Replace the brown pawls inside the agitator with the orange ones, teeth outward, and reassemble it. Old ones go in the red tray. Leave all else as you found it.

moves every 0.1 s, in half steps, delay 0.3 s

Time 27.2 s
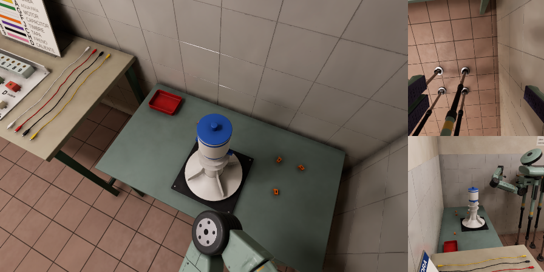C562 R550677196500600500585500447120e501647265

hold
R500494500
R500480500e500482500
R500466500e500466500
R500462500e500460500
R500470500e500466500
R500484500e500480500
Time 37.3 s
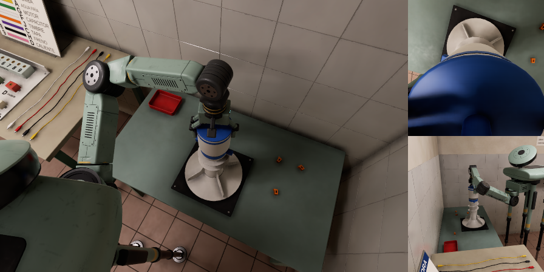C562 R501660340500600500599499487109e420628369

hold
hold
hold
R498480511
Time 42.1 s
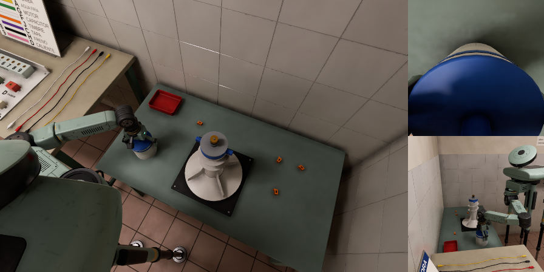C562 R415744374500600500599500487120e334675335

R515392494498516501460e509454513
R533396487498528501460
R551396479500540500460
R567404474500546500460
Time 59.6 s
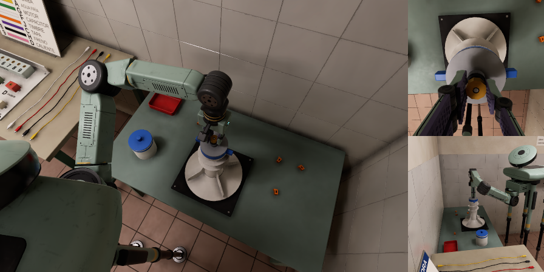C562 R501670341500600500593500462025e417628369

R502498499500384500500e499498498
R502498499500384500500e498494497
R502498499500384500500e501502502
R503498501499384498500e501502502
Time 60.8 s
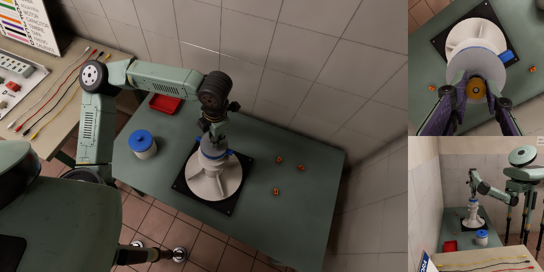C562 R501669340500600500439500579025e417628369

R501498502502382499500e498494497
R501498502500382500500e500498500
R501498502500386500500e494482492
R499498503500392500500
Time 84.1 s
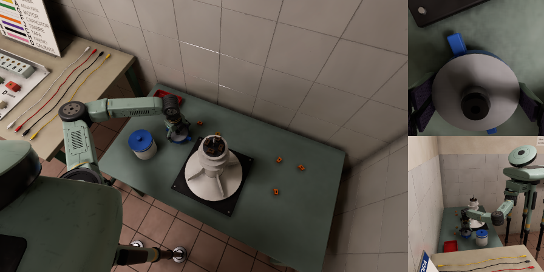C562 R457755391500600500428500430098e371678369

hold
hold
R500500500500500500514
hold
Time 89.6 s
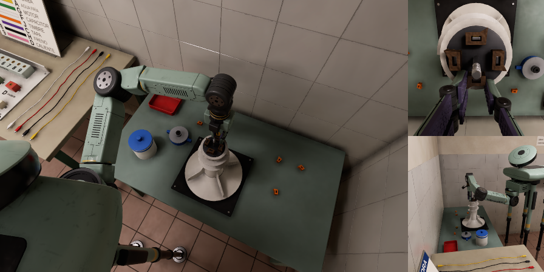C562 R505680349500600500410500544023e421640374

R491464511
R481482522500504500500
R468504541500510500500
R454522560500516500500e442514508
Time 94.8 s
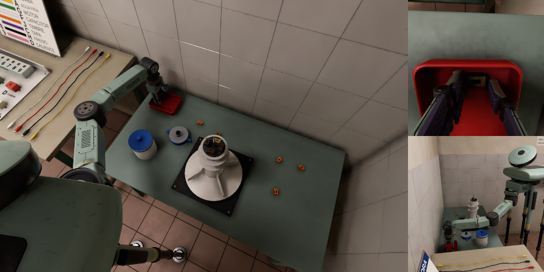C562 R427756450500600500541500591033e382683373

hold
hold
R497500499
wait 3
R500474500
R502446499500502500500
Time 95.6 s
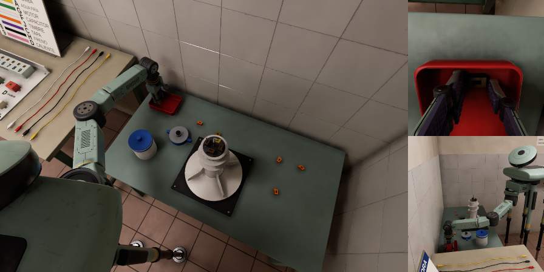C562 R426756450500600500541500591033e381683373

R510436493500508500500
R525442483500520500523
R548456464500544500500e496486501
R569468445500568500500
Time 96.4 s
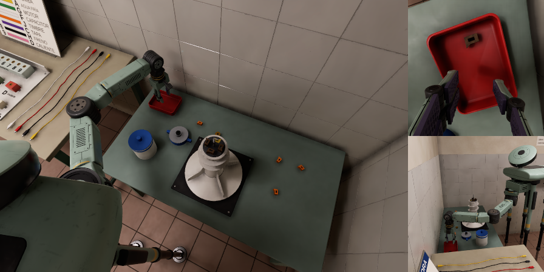C562 R439740441500600501573499568052e379676373

R599514425499594498500
R596516427497590499500
R589518432498582501500
R578514440500568500500
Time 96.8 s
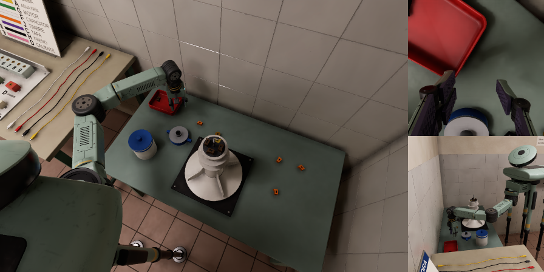C562 R460741425500600501600500505056e384675375

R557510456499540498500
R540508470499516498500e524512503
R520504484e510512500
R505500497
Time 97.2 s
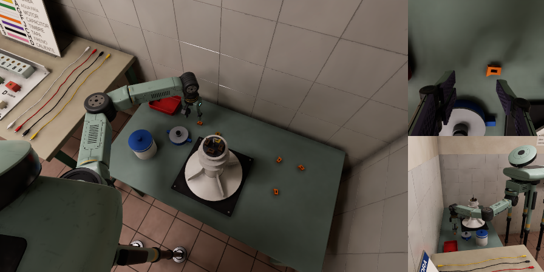C562 R478744411500600500587500451056e394676377

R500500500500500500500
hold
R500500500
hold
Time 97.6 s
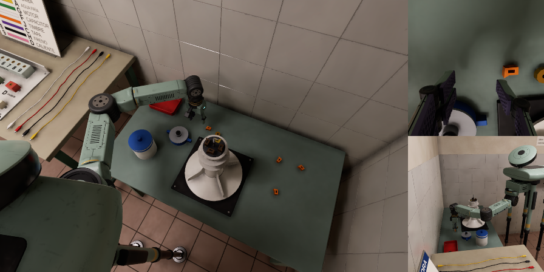C562 R482745408500600500585500448056e397678378

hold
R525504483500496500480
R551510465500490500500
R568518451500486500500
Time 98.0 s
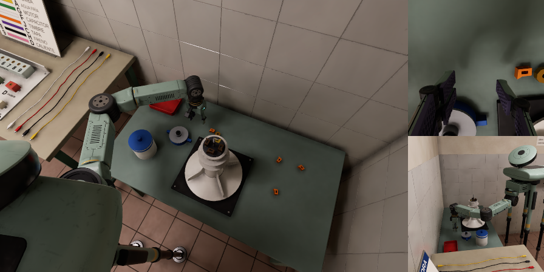C562 R482745408500600500585500448056e397678378

R570522450500484500500
R555528460500488500500
R531530479500494500500
R513536491
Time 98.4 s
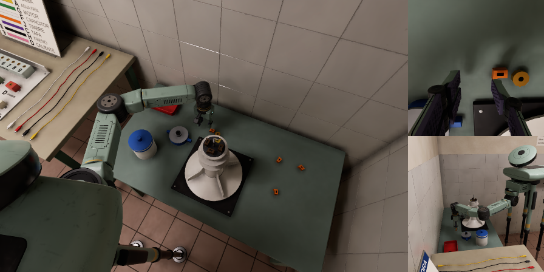C562 R493748400500600500589500455038e404679378

R505536497
R500524500
R500520500500500500479
hold
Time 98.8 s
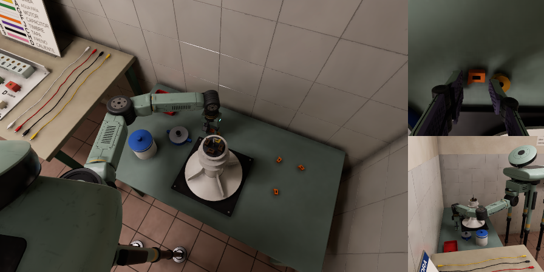C562 R499754396500600500591500458035e412682378

hold
hold
hold
hold
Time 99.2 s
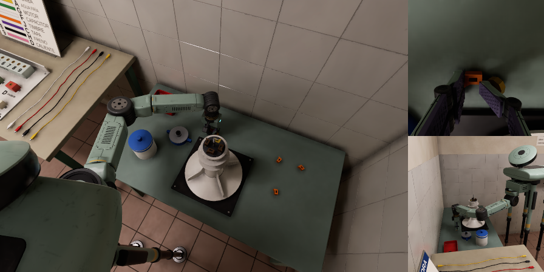C562 R500755396501600500591499458031e412683378

hold
hold
hold
hold
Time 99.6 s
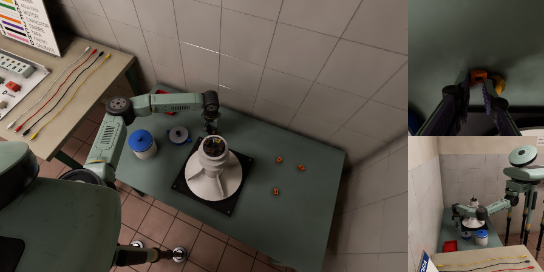C562 R499754396501600501591499459018e411683378

R501504502500500500500
hold
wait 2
R500502500
hold
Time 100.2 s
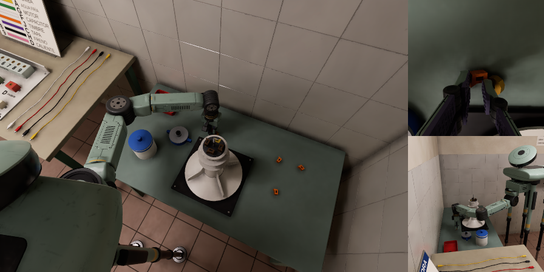C562 R500753396501600501591499459016e411682378

hold
hold
R500502500
R500500500
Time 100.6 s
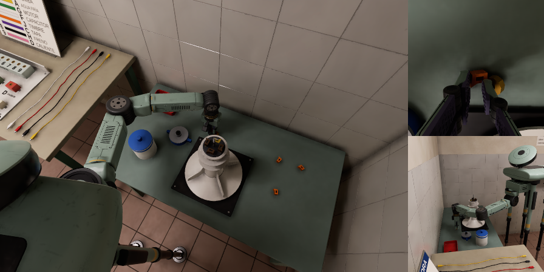C562 R500753396501600501591499459016e411682378

hold
hold
hold
R500502500500500500529
hold
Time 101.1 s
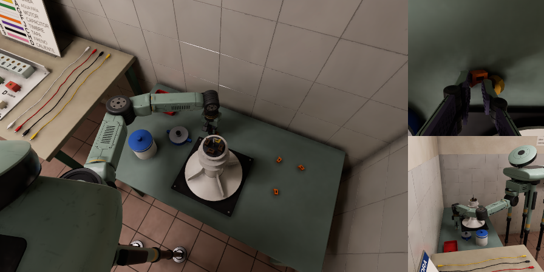C562 R500753396501600501591499459016e411682378

hold
hold
hold
hold
hold
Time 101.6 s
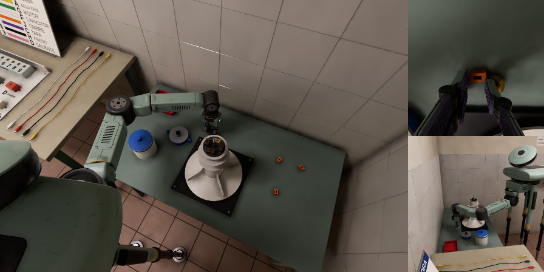C562 R500754396501600501591499459028e411682378

hold
hold
hold
R500484500498500501511
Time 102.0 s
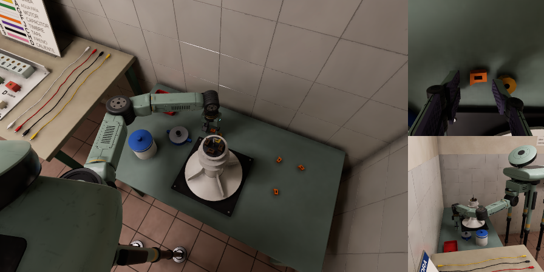C562 R500754396501600501591499459045e411682378

R499468498
R499458498
R498462501
R500474500
hold
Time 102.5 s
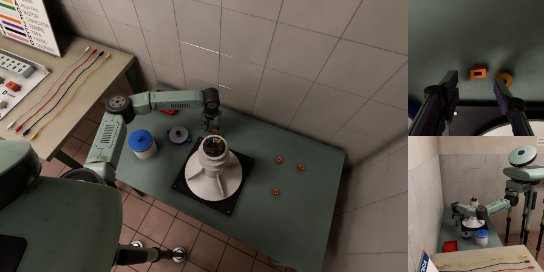C562 R499749396501600500591500459053e411680378

R500500500
hold
R500506500500498500480
R504528499500492500500
R508552497498484501500
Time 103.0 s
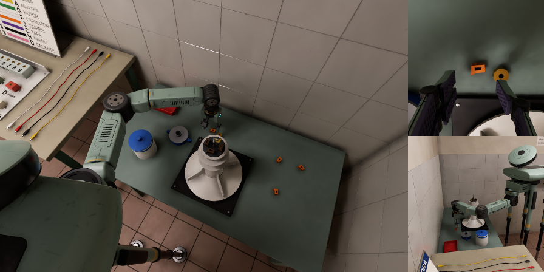C562 R499744396501600500591500459056e411677379

R506558498
R503548501500496500500
R500526500
hold
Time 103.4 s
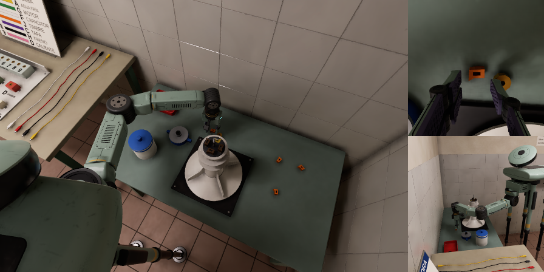C562 R500752396500600499594500466036e412680378

hold
R500498500500500500480
hold
hold
hold
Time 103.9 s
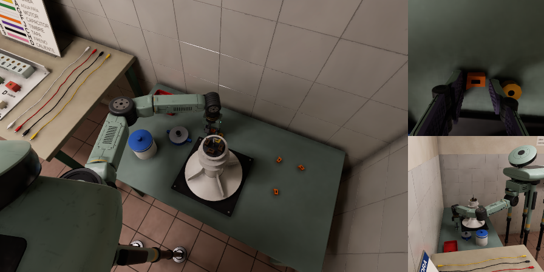C562 R500757396500600499594500466036e413683378

hold
hold
hold
R500500500500500500490
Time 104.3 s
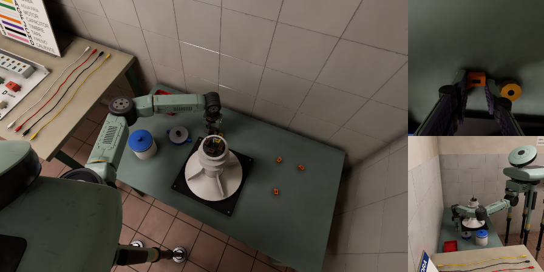C562 R501757396500600499594500466024e413683378

hold
hold
hold
hold
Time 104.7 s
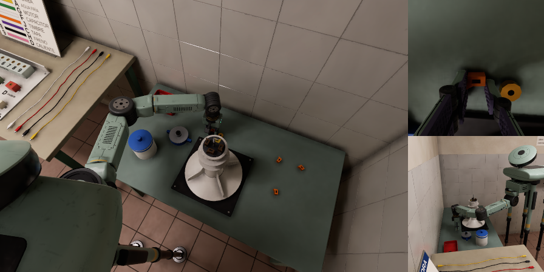C562 R501757396500600499594500466023e413683378

R500474500500498500500
R500444500500490500500
R498414501500464500500
R498398497500438500500e493458505
R499388496501416502500e499456503
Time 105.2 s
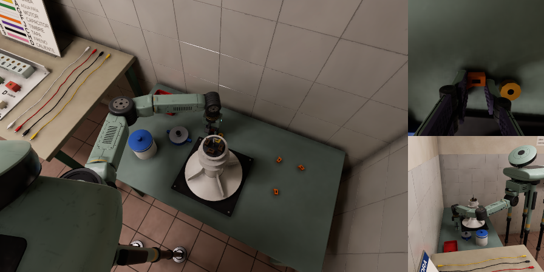C562 R501755396500600499594500466023e413682378

R500386493498404501500e502448503
R500384490498398501500e500442500
R499382488500394500500
R499382484500394500500
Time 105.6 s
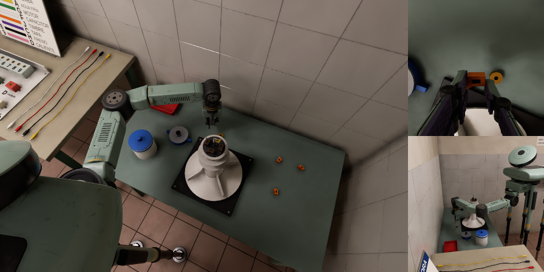C562 R500733395500600500600500509023e411673379

R499386477498394501500
R497386468498394501500e500404483
R496392459500396500500e497400478
R495402443500396500500e494418477
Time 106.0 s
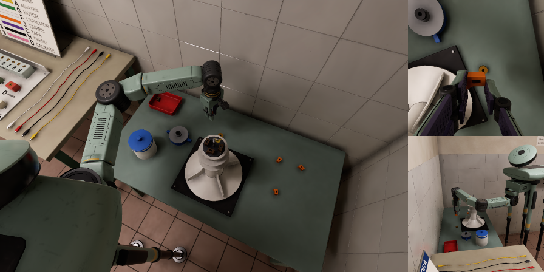C562 R500708393500600500565499576023e412660379

R495412426497394499500e496438481
R501430412497398499500e501446480
R507442403498396501500e506438474
R516462399498404501500e517454479
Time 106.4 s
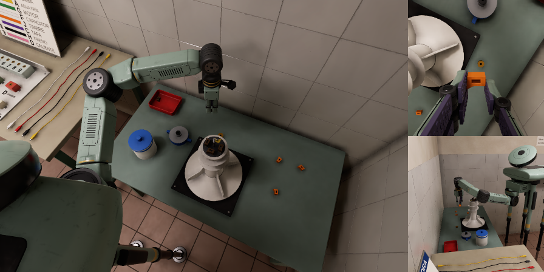C562 R499684383500600501491499600023e411640374

R523484402498418501500e533490495
R522500419498444501500e534506501
R520512440500470500500
R512520465499486498500
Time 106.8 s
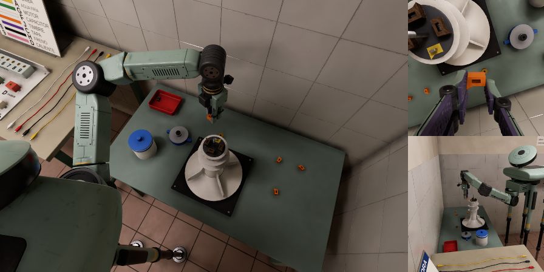C562 R501671363500600500426500568023e412629370

R505522482
R501516494
hold
hold
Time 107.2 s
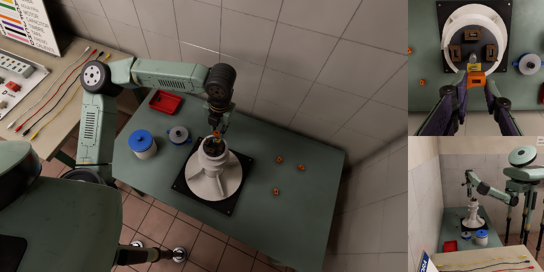C562 R505673349500600501410500544023e418629369

hold
R499502503
R499508503500502500500
R501512502
R500510500501502502500
